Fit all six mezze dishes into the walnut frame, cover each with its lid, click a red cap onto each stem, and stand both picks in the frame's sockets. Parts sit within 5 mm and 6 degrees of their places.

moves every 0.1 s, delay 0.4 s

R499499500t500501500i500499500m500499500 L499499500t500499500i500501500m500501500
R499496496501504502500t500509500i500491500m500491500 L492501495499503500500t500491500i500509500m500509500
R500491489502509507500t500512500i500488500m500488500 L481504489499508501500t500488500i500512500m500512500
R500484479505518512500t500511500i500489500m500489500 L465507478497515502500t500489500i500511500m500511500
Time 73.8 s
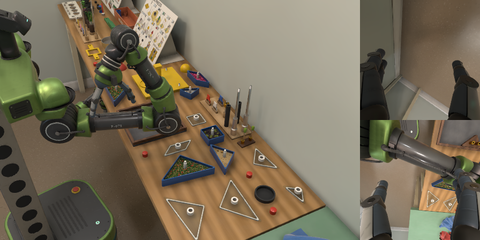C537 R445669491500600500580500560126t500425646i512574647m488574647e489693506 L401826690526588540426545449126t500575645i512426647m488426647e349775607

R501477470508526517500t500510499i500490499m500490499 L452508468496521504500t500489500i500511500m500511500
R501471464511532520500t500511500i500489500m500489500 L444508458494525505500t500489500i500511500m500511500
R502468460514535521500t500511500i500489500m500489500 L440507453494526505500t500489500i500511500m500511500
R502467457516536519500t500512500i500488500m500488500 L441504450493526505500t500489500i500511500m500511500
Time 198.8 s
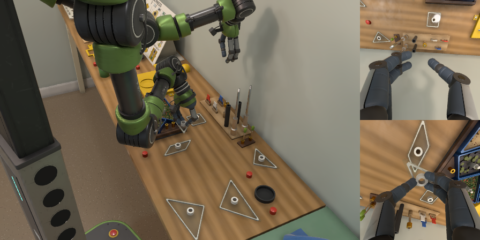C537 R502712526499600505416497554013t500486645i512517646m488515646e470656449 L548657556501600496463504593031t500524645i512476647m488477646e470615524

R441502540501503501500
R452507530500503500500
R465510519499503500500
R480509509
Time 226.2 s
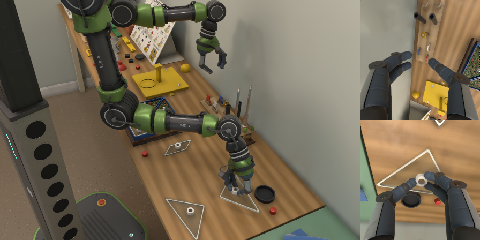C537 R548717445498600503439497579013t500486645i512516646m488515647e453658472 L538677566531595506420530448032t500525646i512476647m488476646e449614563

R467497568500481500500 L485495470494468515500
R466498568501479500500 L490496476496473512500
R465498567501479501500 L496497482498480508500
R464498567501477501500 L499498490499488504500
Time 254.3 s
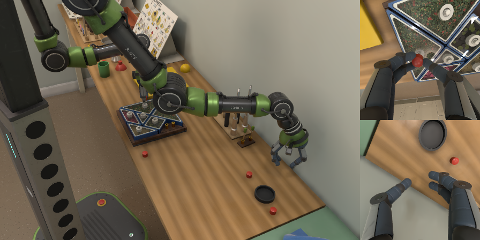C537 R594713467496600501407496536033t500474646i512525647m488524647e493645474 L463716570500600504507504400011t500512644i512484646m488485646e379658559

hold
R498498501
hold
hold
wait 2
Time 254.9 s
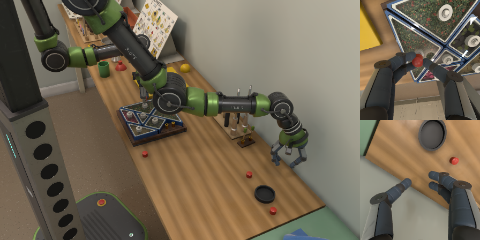C537 R594713467496600501407496536033t500474646i512525647m488524647e493645474 L463716570500600503507503400011t500512644i512484646m488485646e379658559

L498503500500500502500
L498506500500500504500
L498509500500500504500
L499509500
L499509500
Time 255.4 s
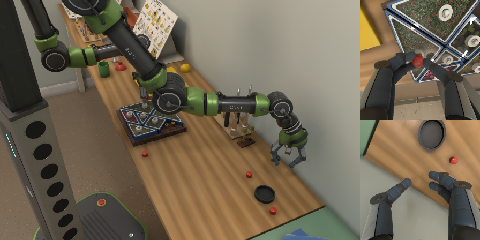C537 R594713468496600501407496536033t500474646i512525647m488524647e493645474 L463716570500600503507503400011t500512644i512484646m488485646e379658559

L499508500
L498509500
L498509500
hold
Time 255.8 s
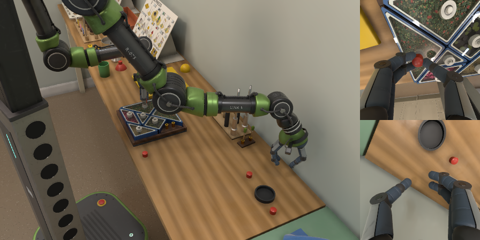C537 R594713468496600501407496536033t500474646i512525647m488524647e493645474 L463719570496600503507504400011t500512644i512484646m488485646e381658559

hold
L498504501
hold
hold
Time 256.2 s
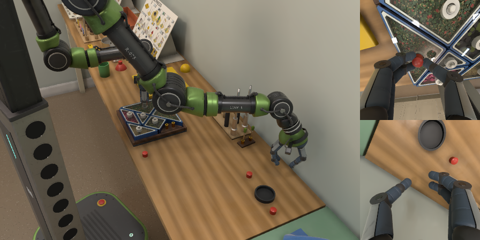C537 R594713467497600501407496536033t500474646i512525647m488524647e493645474 L463721570496600503507504400011t500512644i512484646m488485646e382658559

L498502501t500489496i500511496m500511496
L498501501t500499500i500501500m500501500
L498500501t500501500i500499500m500499500
L498498500t500502499i500497500m500497500
L498488498500501500500t500503499i500496500m500496500
L499476494t500509500i500491500m500492500
L500471480500504500500t500515501i500486500m500488500
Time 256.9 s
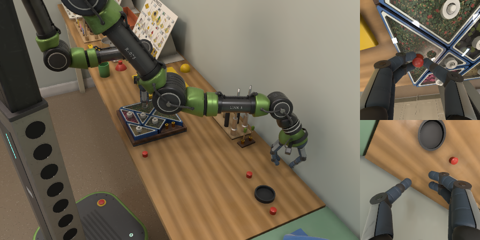C537 R594713467496600501407496536033t500474646i512525647m488524647e493645474 L463721570496600503507504400013t500514645i512484646m488485647e381658559

L501475463500507500500t500512501i500490500m500490500
L502486444500510499500i500496500m500494500
L503495431499512499500
L503501424499514499500
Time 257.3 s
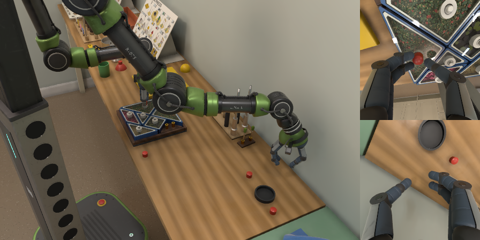C537 R594713468496600501407496536033t500474646i512525647m488524647e493645474 L463717569496600503506504400025t500520645i512478646m488479647e381658559

L503503422499515499500
L504504421499515498500
L503505421499515498500
L503506422498514498500
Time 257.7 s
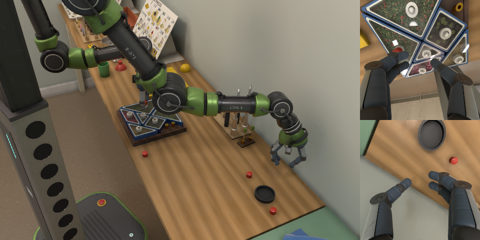C537 R594713467496600501407496536033t500474646i512525647m488524647e493645474 L464712553497600504496504400042t500530645i512470646m488471647e380658557

L503509427498513498500
L503522443498511499500
L501535462499508499500
L500541481
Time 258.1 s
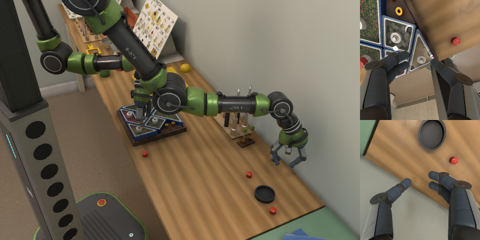C537 R594713468497600501407496536033t500474646i512525647m488524647e493645474 L466714522500600505477505403042t500530645i512471646m488471647e386657552

L499537492
L499524498
hold
hold
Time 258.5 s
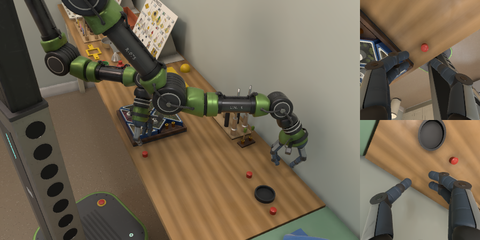C537 R594713467497600501407496536033t500474646i512525647m488524647e493645474 L467722504501600504465504406042t500530645i512471646m488471647e392656547

hold
hold
R488499503500501500500t500495500i500504500m500505500 L499505500t500495500i500504500m500505500
R476500506500502500500 L500512500
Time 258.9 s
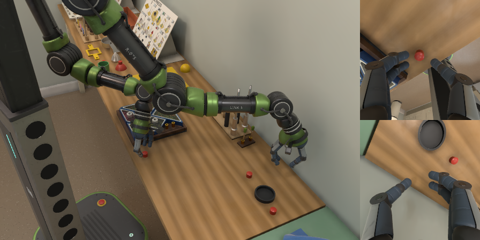C537 R594713468497600501407496536033t500474646i512525647m488524647e493645474 L467730503501600504464504407042t500530645i512471646m488471647e393655546

R459502511500504500500i500504500m500504500 L499515500t500495500i500504500m500505500
R449504514500505500500 L499513500t500495500i500504500m500505500
R444508516500505500500 L498508500t500495500i500504500m500505500
R447514514500505500500 Lt500495500i500504500m500505500
R461527510 Lt500495500i500504500m500505500
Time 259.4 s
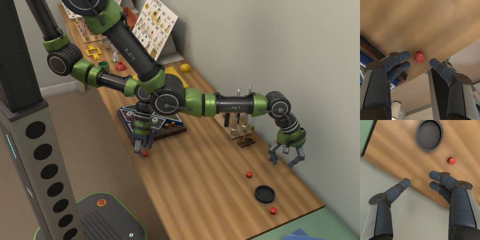C537 R589713469496600501407496537040t500470646i512528647m488528647e486649474 L467732503501600503464504407034t500526645i512474646m488475647e394655546

R476537506 Lt500495500i500504500m500505500
R489538503 Lt500495500i500504500m500505500
R496531501 Lt500495500i500504500m500505500
R499518501 L499499500t500495500i500504501m500505500
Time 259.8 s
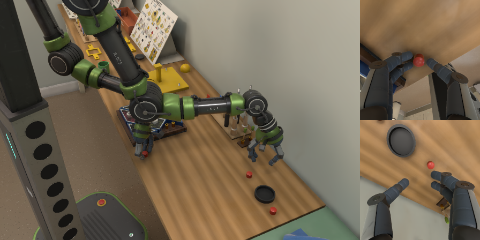C537 R571717474497600501410497543042t500470646i512529647m488529647e469655476 L467735503501600503464504407024t500520645i512478646m488480647e395655546

L499495500t500501500i500501501m500500499
L498485500t500491496i500506498m500508497
R498499500 L498473501t500481490i500514494m500515493
L498456503t500474486i500519491m500520491
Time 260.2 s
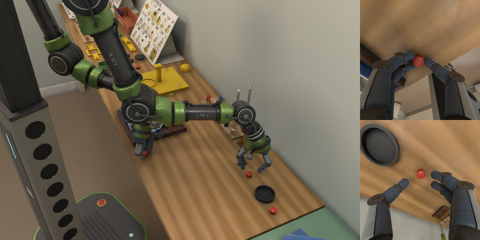C537 R568729475496600502410496543042t500470646i512529647m488529647e469656476 L467735502501600503464504407015t500516646i512482646m488485647e395655546

L497446507m500520491
L493450522t500477488
L487464540i500519492
L483479556
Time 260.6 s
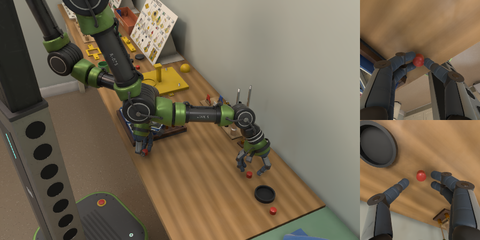C537 R567730475497600502410496543042t500470646i512529647m488529647e469656476 L467730503502600503464504407011t500513644i512484646m488486646e392656547

L481491561
L483503552
L487512537
L493512520
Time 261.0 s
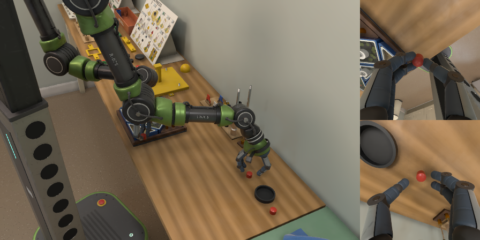C537 R567730475497600502410496543042t500470646i512529647m488529647e469656476 L466715509502600503464504407011t500513644i512484646m488486646e388657549

L497507509t500483493i500515494m500516494
Lt500485494i500513495m500514495
hold
Lt500484493
